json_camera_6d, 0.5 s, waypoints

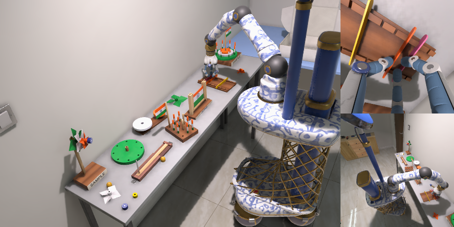R 274 -262 2086, 9 80 60, -76 -33 56, 17, tips 0 -17 147, 14 8 146, -14 9 146. Base. Camera 1106, -11 -80 -59
{"arm": {"position": [0.274, -0.262, 2.086], "rotation": [-0.645, 0.503, -0.575, -0.759, -0.331, 0.561], "gripper": 0.017, "thumb": [0.000, -0.017, 0.147], "index": [0.014, 0.008, 0.146], "middle": [-0.014, 0.009, 0.146]}, "base": [0.000, 0.000, 0.000]}

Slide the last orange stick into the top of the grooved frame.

{"arm": {"position": [0.277, -0.242, 2.103], "rotation": [-0.645, 0.503, -0.575, -0.759, -0.331, 0.561], "gripper": 0.017, "thumb": [0.000, -0.017, 0.147], "index": [0.014, 0.008, 0.146], "middle": [-0.014, 0.009, 0.146]}, "base": [0.000, 0.000, 0.000]}
